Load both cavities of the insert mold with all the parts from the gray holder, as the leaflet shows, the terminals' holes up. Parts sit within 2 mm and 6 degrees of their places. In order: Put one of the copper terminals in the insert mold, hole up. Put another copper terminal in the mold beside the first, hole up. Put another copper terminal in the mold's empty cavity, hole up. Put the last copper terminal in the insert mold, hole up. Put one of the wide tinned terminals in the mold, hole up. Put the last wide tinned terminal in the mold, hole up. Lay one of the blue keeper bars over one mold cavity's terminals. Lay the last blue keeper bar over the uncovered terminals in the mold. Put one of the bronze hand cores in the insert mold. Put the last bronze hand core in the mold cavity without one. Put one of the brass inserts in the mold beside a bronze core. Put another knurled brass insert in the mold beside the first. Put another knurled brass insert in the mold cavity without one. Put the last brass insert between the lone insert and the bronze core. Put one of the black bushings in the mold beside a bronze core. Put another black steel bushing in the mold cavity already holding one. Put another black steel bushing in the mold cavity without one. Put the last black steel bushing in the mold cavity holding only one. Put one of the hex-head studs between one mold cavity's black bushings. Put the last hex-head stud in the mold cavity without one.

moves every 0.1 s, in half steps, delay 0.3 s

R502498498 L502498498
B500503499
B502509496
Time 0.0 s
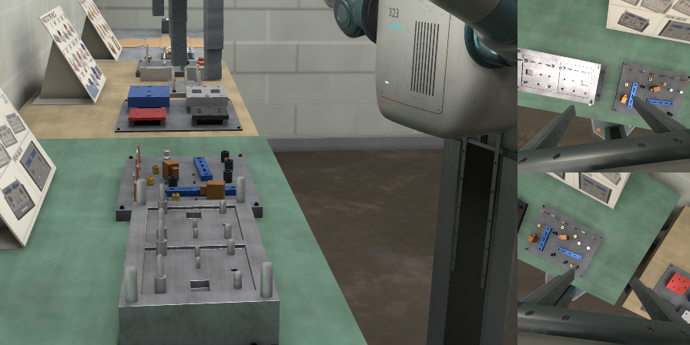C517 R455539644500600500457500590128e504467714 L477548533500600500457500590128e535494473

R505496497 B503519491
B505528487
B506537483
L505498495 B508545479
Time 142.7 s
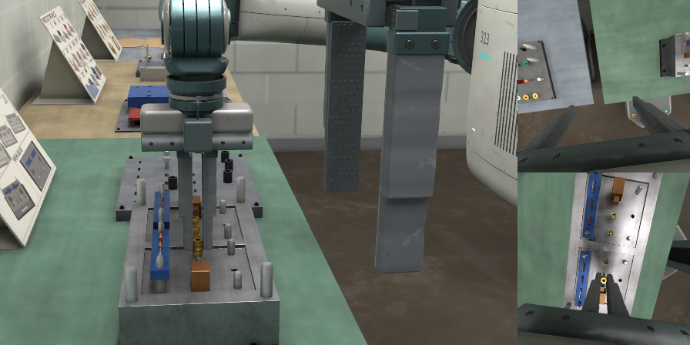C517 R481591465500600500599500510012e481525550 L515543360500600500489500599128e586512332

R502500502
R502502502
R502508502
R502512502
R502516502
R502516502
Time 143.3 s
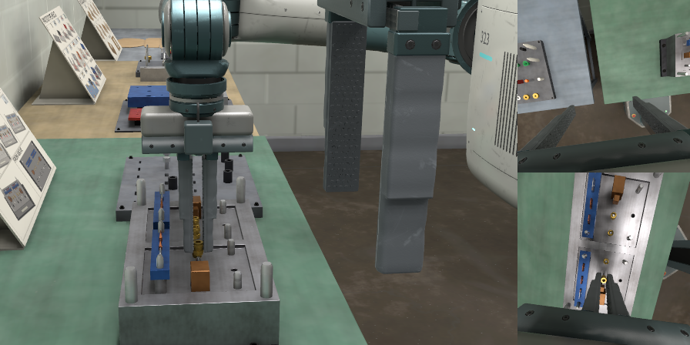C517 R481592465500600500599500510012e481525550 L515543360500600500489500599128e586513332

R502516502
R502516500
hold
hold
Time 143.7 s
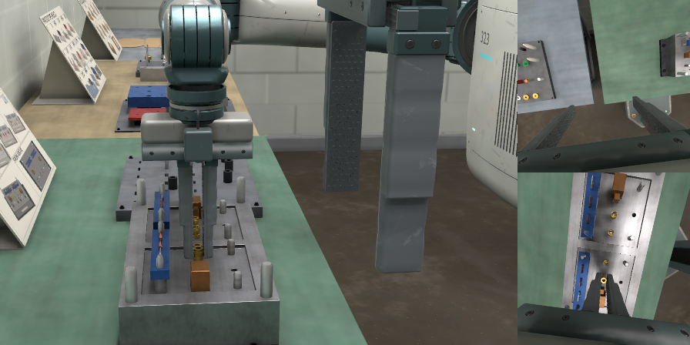C517 R481594465500600500599500510012e481527550 L515543360500600500489500599128e586513332

hold
hold
R502500502500500500510
R502500502500500500509
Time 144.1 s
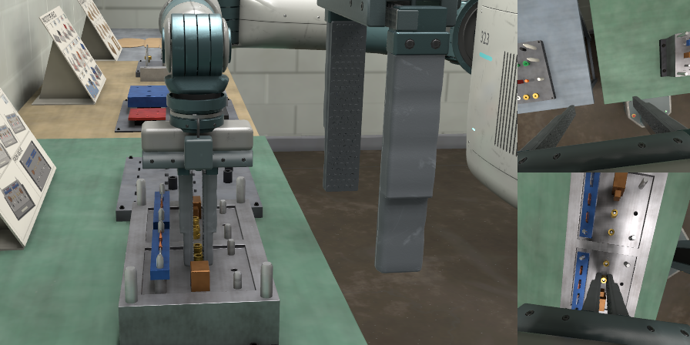C517 R481596465500600500599500510012e481528550 L515543360500600500489500599128e586513332

R502496502
R501484506
R501466513
R496444534
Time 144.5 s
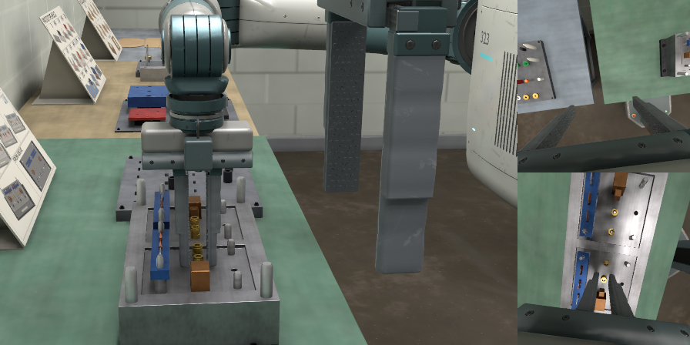C517 R481596465500600500599500510021e481528550 L515543360500600500489500599128e586513332

R493428558
R488428590
R484440615
R480458633
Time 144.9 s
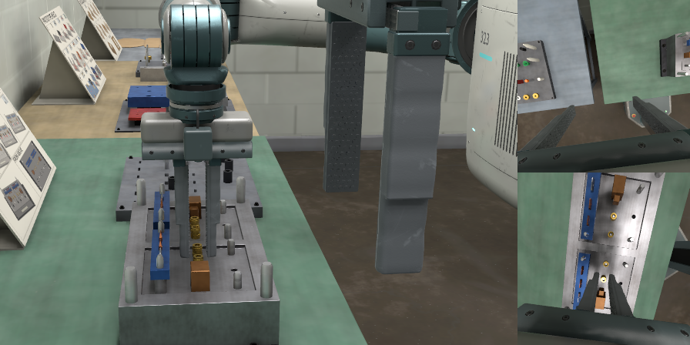C517 R481591468500600500599500510021e481524554 L515543360500600500489500599128e586513332

R480474641e520488626
R480488643e527496631
R480494643e534502631
R479498645e540506628
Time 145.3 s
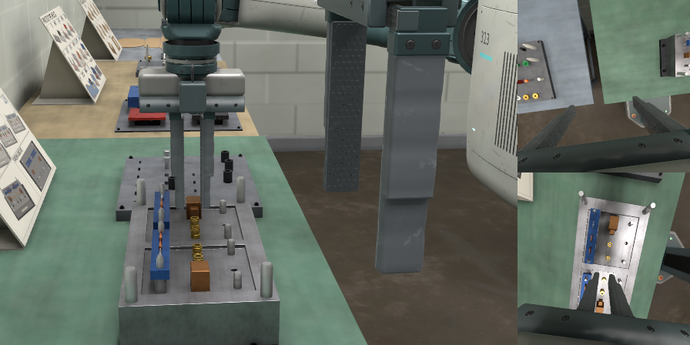C517 R478582486500600500599500510021e483520573 L515543360500600500489500599128e586513332

R479498645500500500508
R479498645
R479498645
R479498645
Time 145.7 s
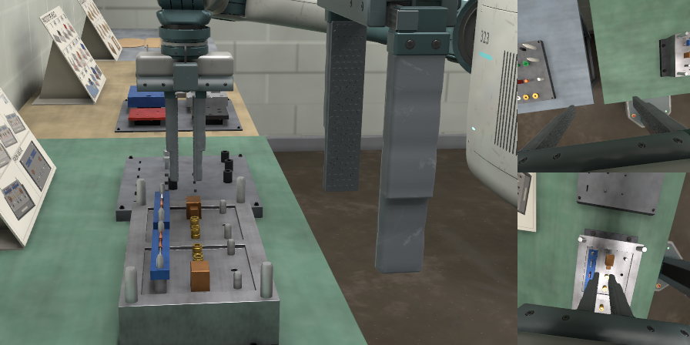C517 R474581509500600500599500510022e490520595 L515543360500600500489500599128e586513331

R479500645
R479504645
R480510643e570508590
R480522641e571512584
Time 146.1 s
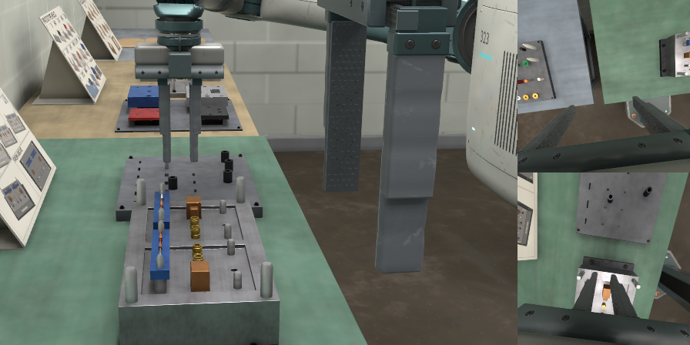C517 R470581532500600499599500511029e500522615 L515543360500600500489500599128e586513331

R480534639
R482554631
R483568619
R486578595
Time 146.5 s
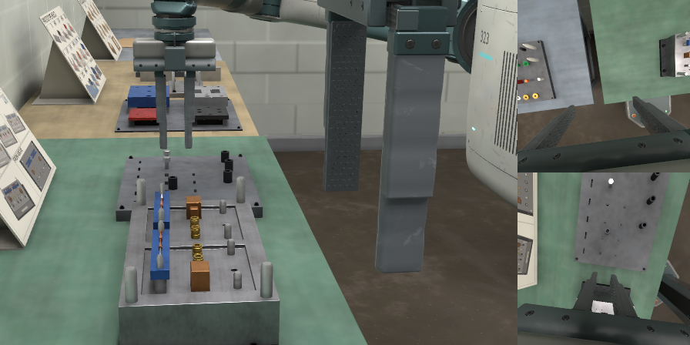C517 R466583555500600499599500510029e512525630 L515543360500600500489500599128e586513331

R490578570
R495564542
R499546522502500500500
R502526509
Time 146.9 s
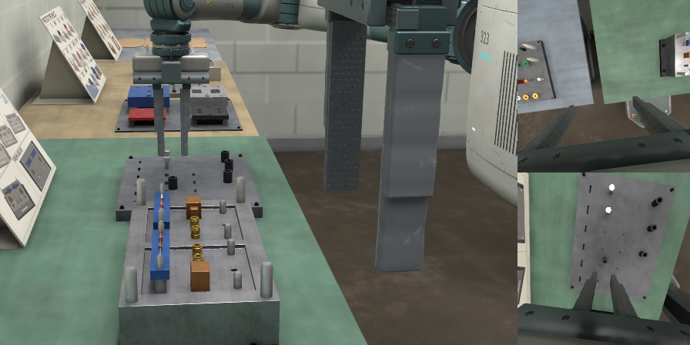C517 R463594573500600499599500510029e520531638 L515542360500600500489500599128e586513331

hold
hold
hold
hold
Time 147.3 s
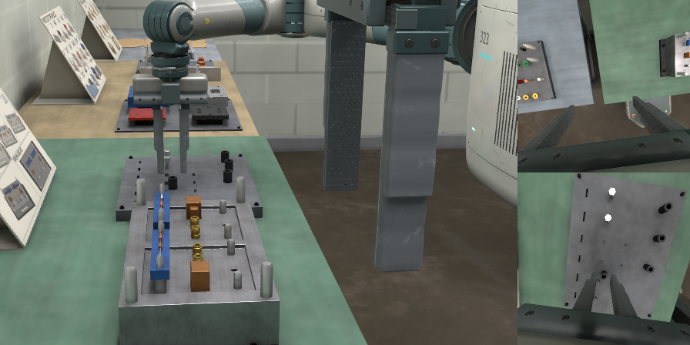C517 R462602577500600500599500511029e521533639 L515543360500600500489500599128e586513331

R502510500
R502522500
R502528500
R502526500
hold
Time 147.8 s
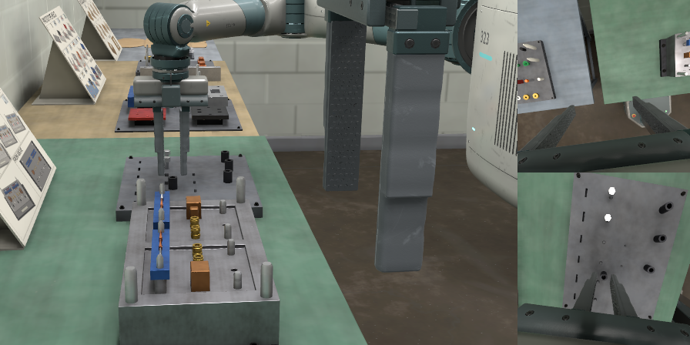C517 R463603577500600500599500510029e521534639 L515543360500600500489500599128e586513331

R502508500
hold
hold
R502498502500500500471
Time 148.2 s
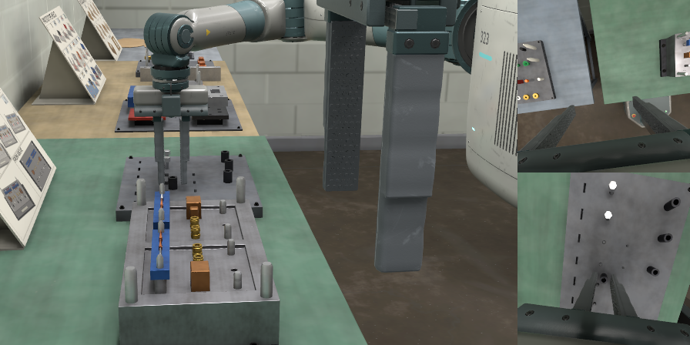C517 R463607577500600500599500510029e521535639 L515543360500600500489500599128e586513331

hold
hold
R502498500
hold
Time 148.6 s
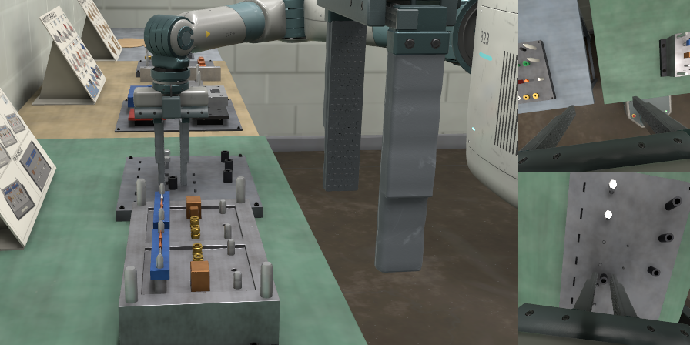C517 R463607577500600500599500510016e521535639 L515543360500600500489500599128e586513331

hold
R503484497
R504466491
R513436472
R522414448e478462481 Le496496501
R532406421
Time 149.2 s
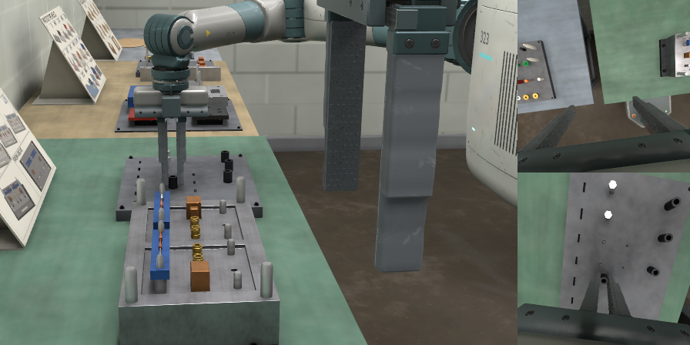C517 R463605577500600500599500510016e521535639 L515542360500600500489500599128e586513331

R541410401
R548426388
R552442379
R554462371e434474430
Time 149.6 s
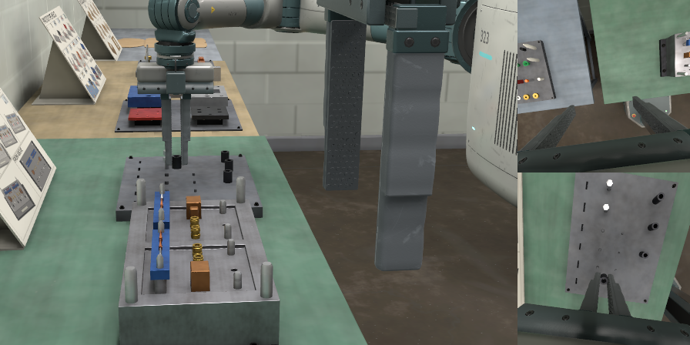C517 R467591566500600500599500510016e517529635 L515542360500600500489500599128e586512331

R555478367
R556488365
R556494365
R554498373
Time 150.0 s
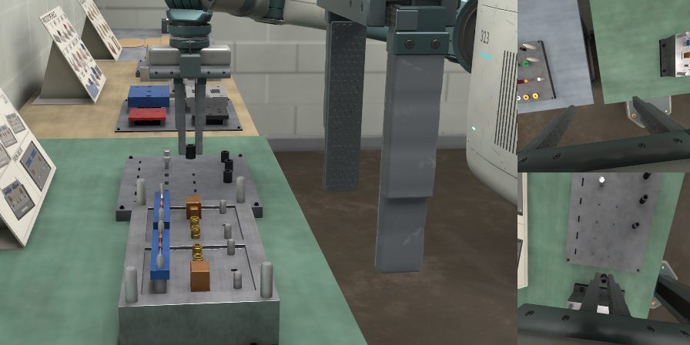C517 R475584545500600501599500510016e506524624 L515543360500600500489500599128e586512331

R551504384e442492403
R542514407
R532524431
R520530459
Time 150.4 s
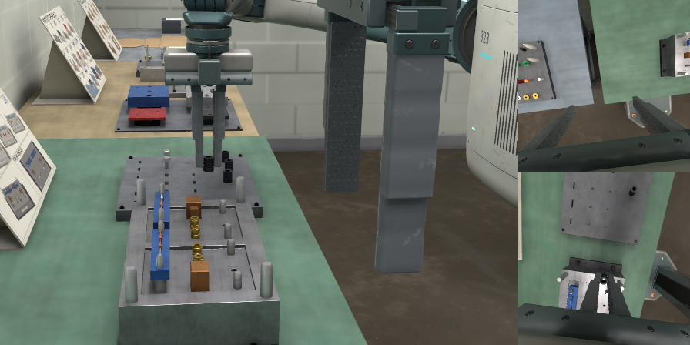C517 R483584524500600501599500510016e495522608 L515543360500600500489500599128e586512331

R510530482
hold
R502510500
hold
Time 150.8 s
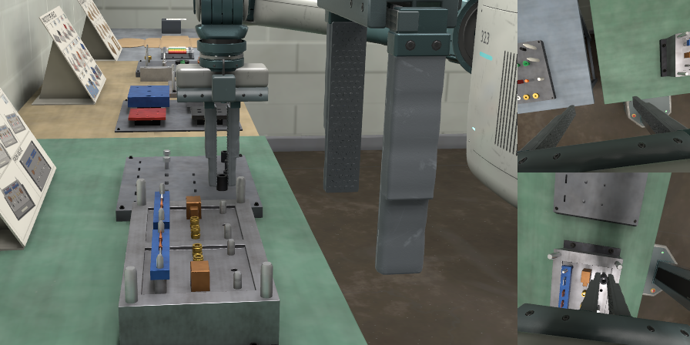C517 R487588515500600501599500510016e491524599 L515543360500600500489500599128e586512331

hold
hold
R502498502
hold
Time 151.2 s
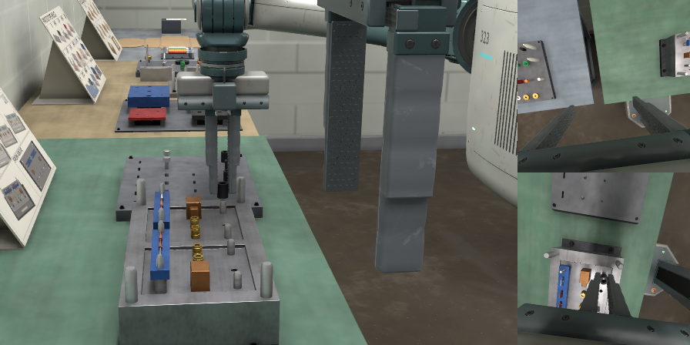C517 R487590515500600500599500510016e491525599 L515543360500600500489500599128e586512331

R502502502
R502506502
R502510502
R502516502
R502522502
R503526503
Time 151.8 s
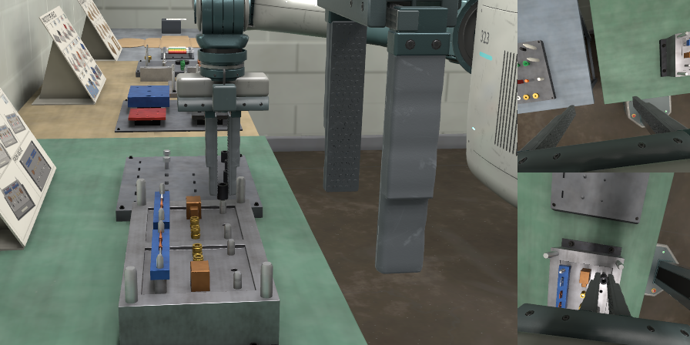C517 R487590515500600500599500510016e491526599 L515543360500600500489500599128e586512331

R502526502
R502520502
hold
hold
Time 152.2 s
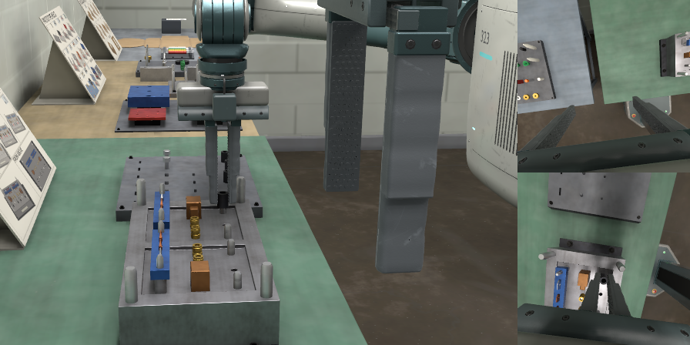C517 R487594515500600500599500510016e491528600 L515543360500600500489500599128e586512331

hold
R502500502500500500510
R502500502500500500509
hold
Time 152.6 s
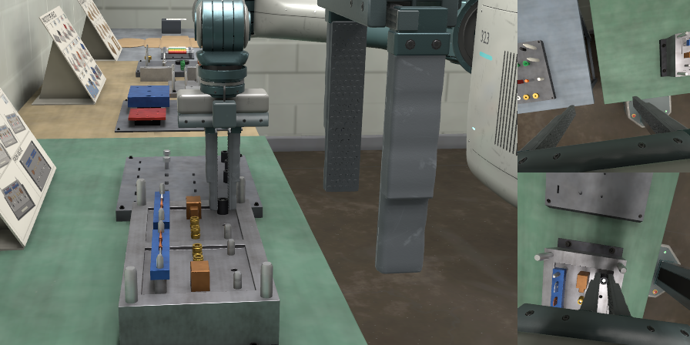C517 R487596515500600500599500510016e491529600 L515543360500600500489500599128e586512331

R502498500
R502496500
R502484500
R502468502
R502446502
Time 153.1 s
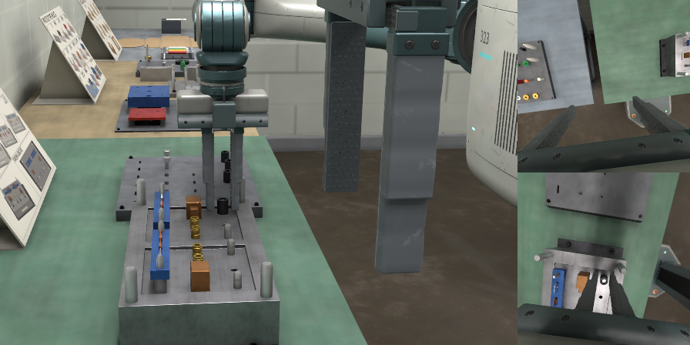C517 R487596515500600500599500510025e491529599 L515543360500600500489500599128e586512331

R503430505
R503430515
R502442529
R503464560e529476552
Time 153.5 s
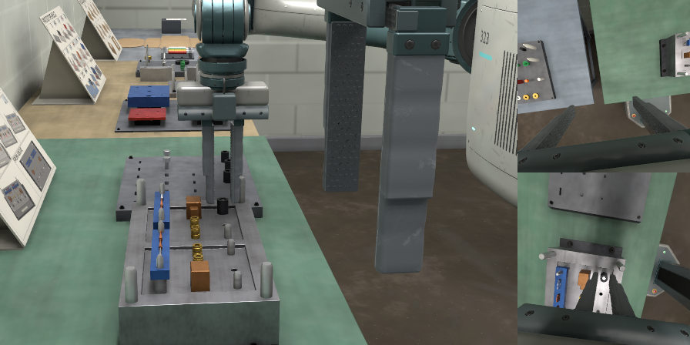C517 R487591515500600500599500510025e491525599 L515543360500600500489500599128e586512331

R502480591
R503490620
R504494636500500500504
R504498645
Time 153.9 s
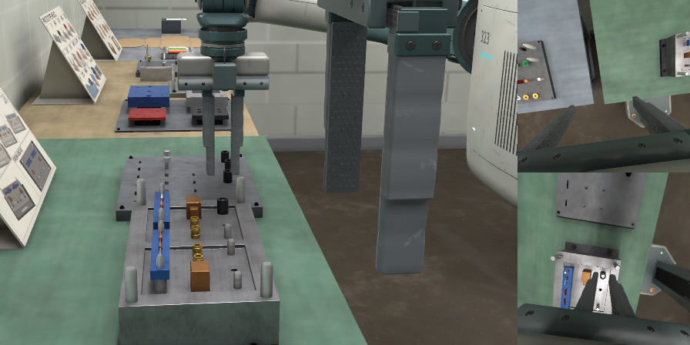C517 R487582520500600500599500510025e495521607 L515543360500600500489500599128e586512331

R503500646
R503502646e604512610
R503506646
R504518645
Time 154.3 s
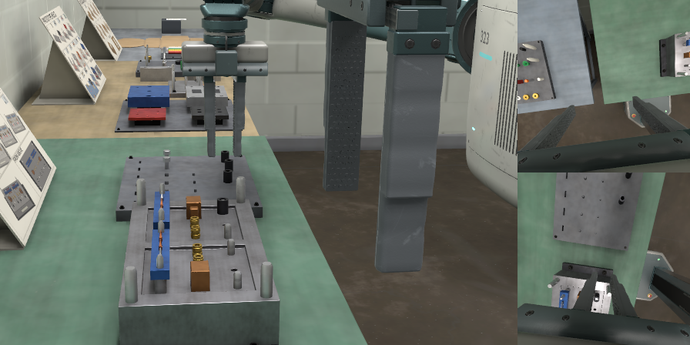C517 R487581542500600500599500511029e509523627 L515542360500600500489500599128e586513331

R504532643
R502552634
R503568622
R502578597
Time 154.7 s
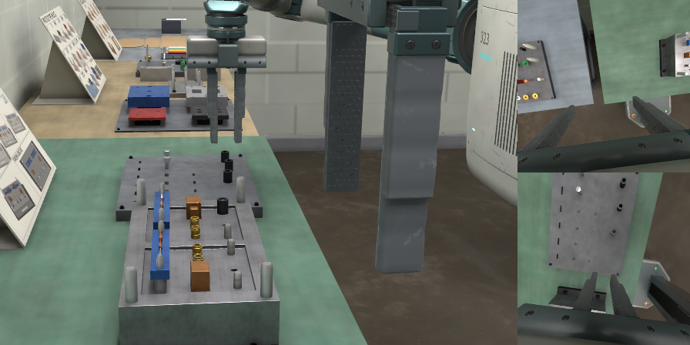C517 R487583565500600500599500511029e527526643 L515543360500600500489500599128e586513331

R504578573
R502564544
R503546523
R502526509
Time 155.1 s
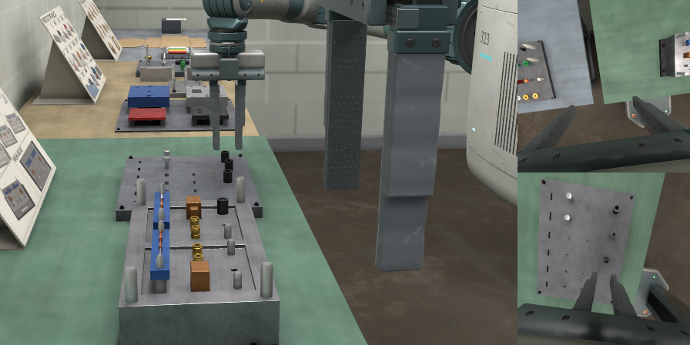C517 R488594584500600500599500511029e541532651 L515542360500600500489500599128e586513332

hold
hold
R502500500
hold
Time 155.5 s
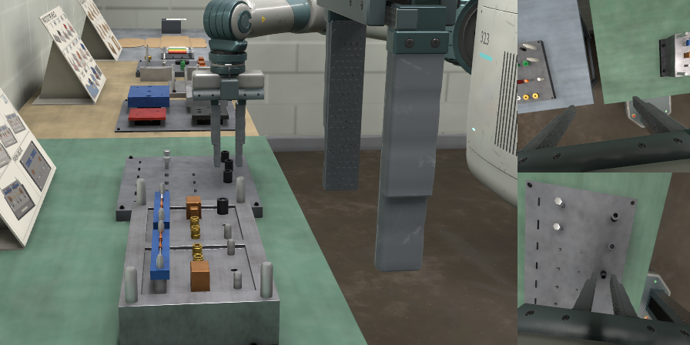C517 R488602588500600500599500510029e543533652 L515542360500600500489500599128e586513332

hold
R502510500
R502522500e496498499
R502528500
R502526500
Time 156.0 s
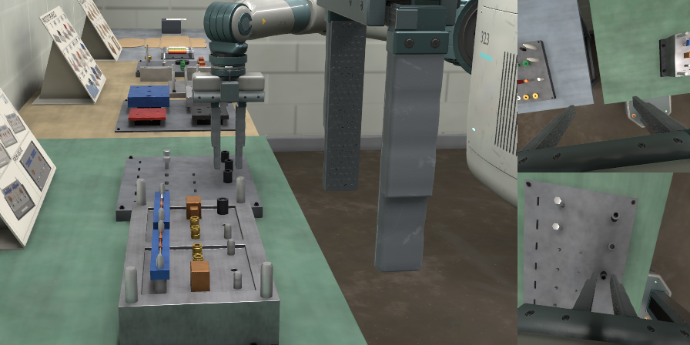C517 R488602588500600500599500510029e543534652 L515542360500600500489500599128e586513332

hold
R502508500
hold
hold
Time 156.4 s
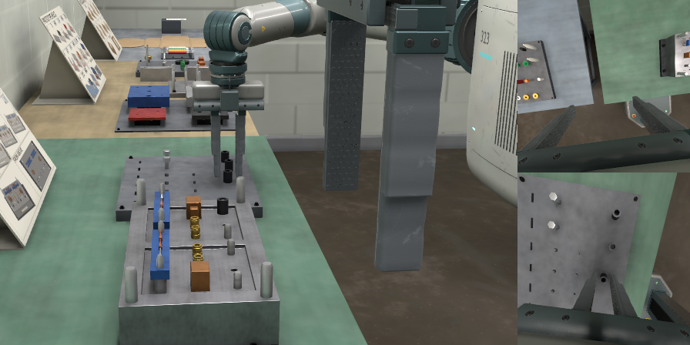C517 R488607588500600500599500511029e543534652 L515542360500600500489500599128e586512332

R502498500500502500471
hold
hold
hold
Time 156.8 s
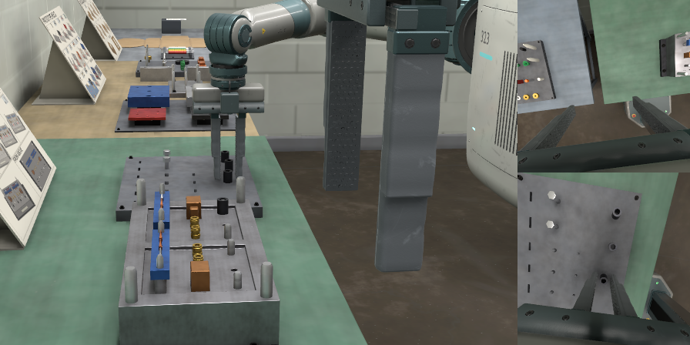C517 R488607588500600500599500510028e543534652 L515542360500600500489500599128e586512332

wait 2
R500484498
R502468492
R502438472
R503416449
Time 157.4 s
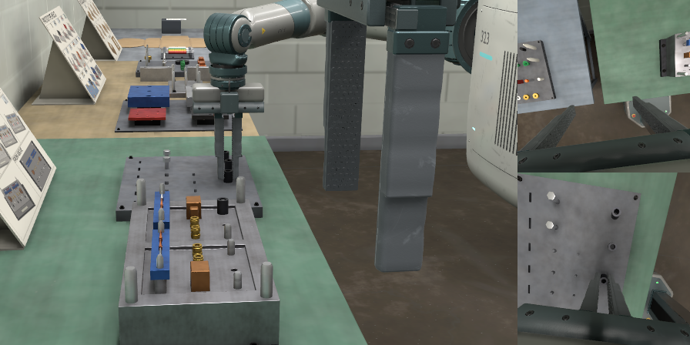C517 R488607588500600500600500510016e543534652 L515542360500600500489500599128e586512332

R503404423
R503406404
R503418388
R505430378e397464429
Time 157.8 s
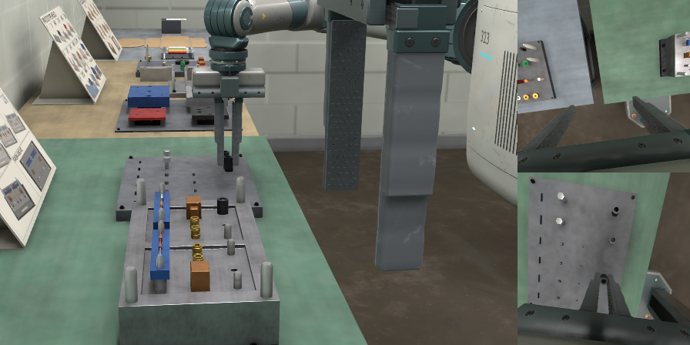C517 R488595581500600500600500510016e538531650 L515542360500600500489500599128e586512332

R505446370e394462418
R506460364
R507476360
R505486360
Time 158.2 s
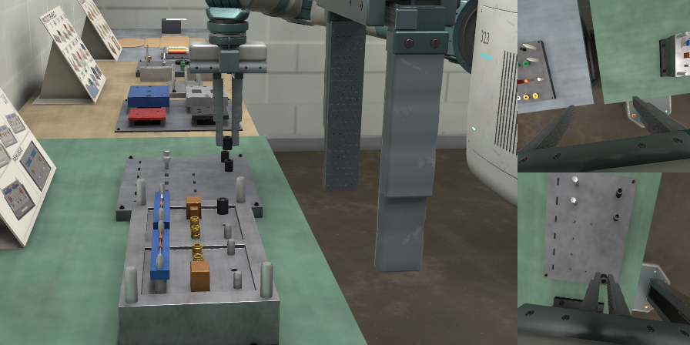C517 R488583562500600501600500510016e522525639 L515543360500600500489500599128e586512332

R506494358
R504498357e409488379
R506500358e416486372
R506498358e425486370
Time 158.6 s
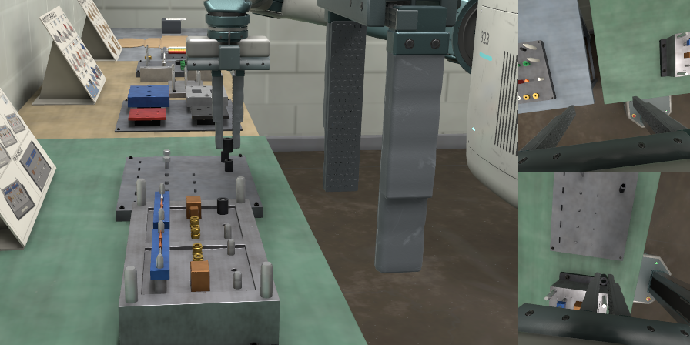C517 R489580539500600501600500510016e505522621 L515543360500600500489500599128e586513332

R506498358e433488364
R505500360e441492361
R506506368e452498370
R504516382e462508380
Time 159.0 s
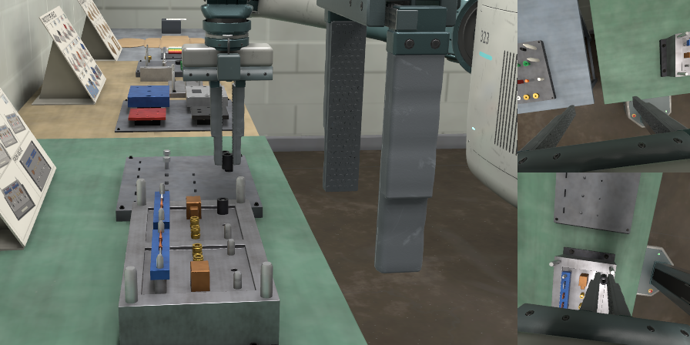C517 R489580516501600501600499509016e492519600 L515543360500600500489500599128e586512331

R505532407e472518405
R505544431
R503544462
R502534482
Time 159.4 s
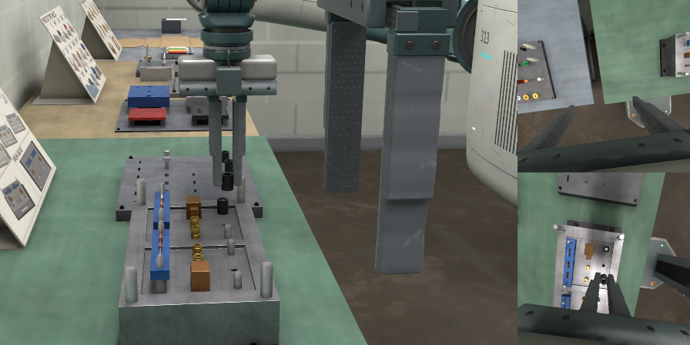C517 R490583495501600501600499510016e485519579 L515543360500600500489500599128e586512331

R501520494
hold
hold
hold
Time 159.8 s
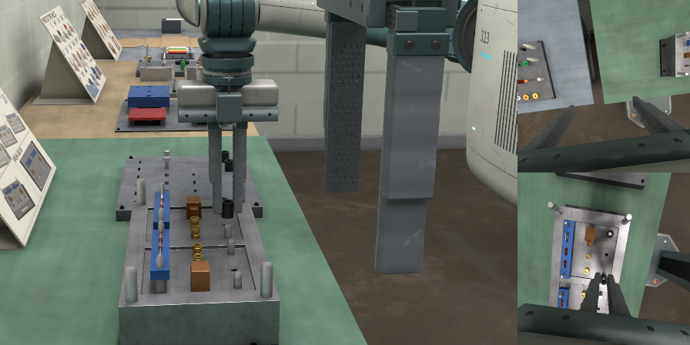C517 R490589490500600501600500510016e483523574 L515543360500600500489500599128e586512331

hold
hold
hold
hold
R503498505
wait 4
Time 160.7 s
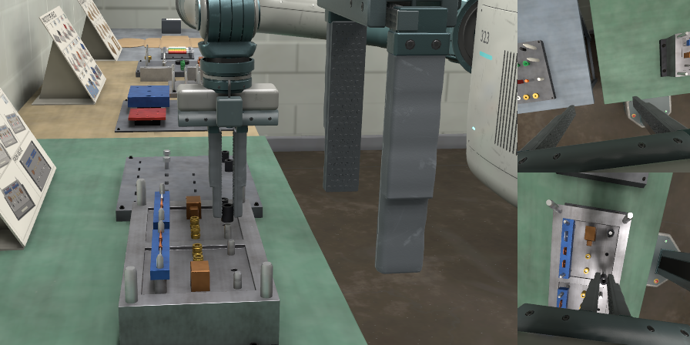C517 R490589490500600500600500510016e483523575 L515543360500600500489500599128e586512331

R502500502
R502504502
R502508502
R502514500
R502520500
R502526500
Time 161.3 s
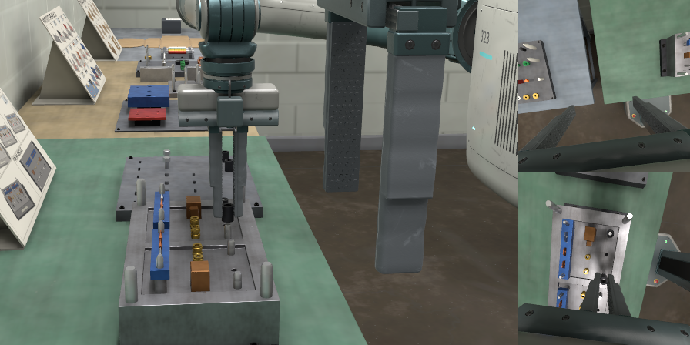C517 R490590490500600500600500510016e483524575 L515543360500600500489500599128e586512331

R502526502
R502522502
R502514502
hold
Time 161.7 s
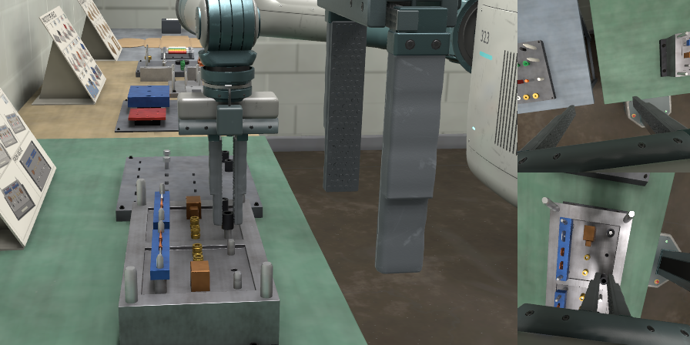C517 R490593490500600501600500510016e483526574 L515543360500600500489500599128e586512331

hold
hold
hold
R502498502500500500510
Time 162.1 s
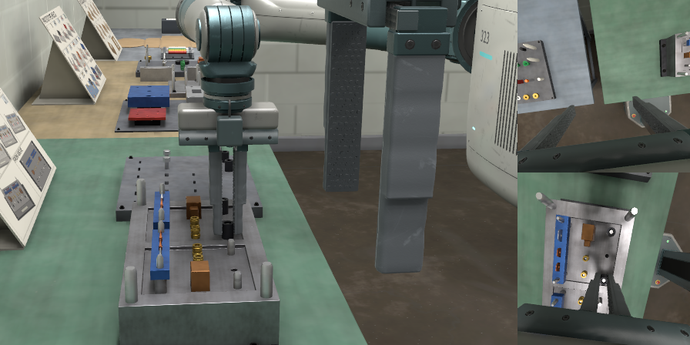C517 R490596490500600500600500510016e483528574 L515543360500600500489500599128e586512331

R502498502500500500509
hold
hold
R502492509
R503478521
